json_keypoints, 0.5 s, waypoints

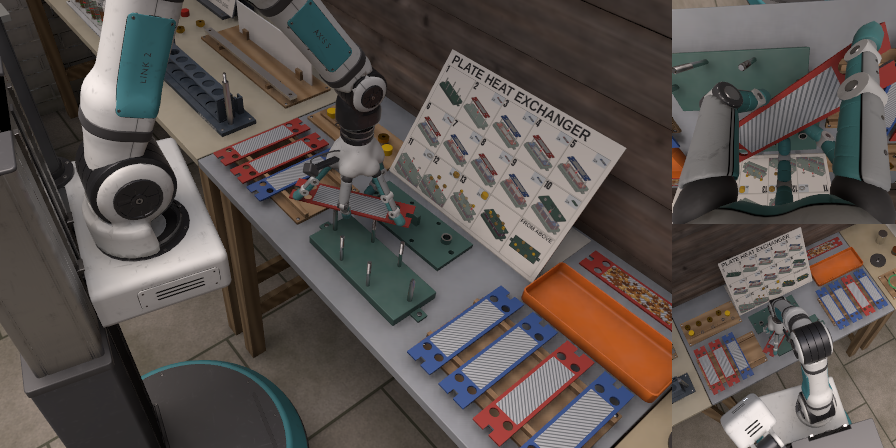R 448 31 114, -1 0 -100, 70 72 0, 59, tips 0 -39 147, 102 -33 138, 20 30 146, -21 30 146, -102 -33 138. Base. Camera 50 -701 886, 31 63 -71, 90 -43 2
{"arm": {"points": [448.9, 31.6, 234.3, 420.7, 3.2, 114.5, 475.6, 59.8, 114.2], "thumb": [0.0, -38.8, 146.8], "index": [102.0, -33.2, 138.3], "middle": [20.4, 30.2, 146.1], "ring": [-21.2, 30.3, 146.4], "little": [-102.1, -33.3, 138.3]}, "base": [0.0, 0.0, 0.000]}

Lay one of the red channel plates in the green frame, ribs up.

{"arm": {"points": [454.0, -52.9, 229.4, 422.9, -59.8, 109.3, 485.6, -46.0, 109.5], "thumb": [0.0, -34.4, 145.3], "index": [106.0, -34.4, 134.8], "middle": [20.4, 28.2, 146.1], "ring": [-20.3, 27.7, 145.6], "little": [-106.0, -34.4, 134.8]}}
